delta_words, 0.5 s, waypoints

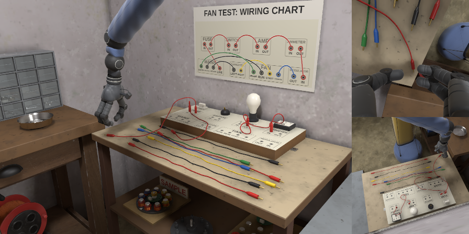R -290 429 1237, -16 98 9, -50 0 -86, 28, tips 0 -26 159, 15 24 160, -15 24 160. Base. Camera 496, -1 32 95, 100 4 0

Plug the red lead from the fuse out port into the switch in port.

R left 9 down 19 near 3 tipnear 1 ccw 10 tipright 4 close 1i500500500m500500500 B500500500
